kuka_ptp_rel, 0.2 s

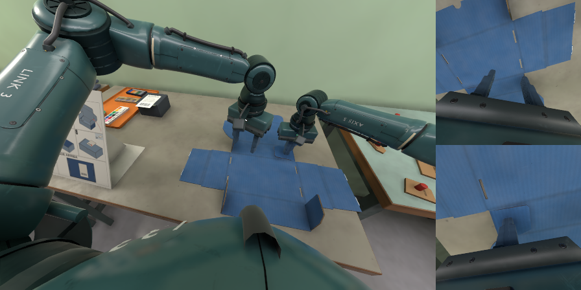R joints 83 33 -90 82 -96 85 -132, 530 -167 20, 1 0 -100, -3 100 0, 0. L joints 111 13 -109 93 111 -75 46, 437 2 118, 0 0 -100, 47 88 0, 55. Torso joints 314. Base. Head 12 46. Camera 107 17 443, 68 14 -72, 21 -98 0

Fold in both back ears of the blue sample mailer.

R: PTP_REL {A1 2.83, A2 0.91, A3 1.23, A4 1.53, A5 1.87, A6 3.00, A7 0.37}
L: PTP_REL {A1 0.22, A2 -0.24, A3 1.21, A4 5.87, A5 -1.36, A6 1.02, A7 -6.78}
L: GRIP(66.3)
SET_torso({t1 0.8})
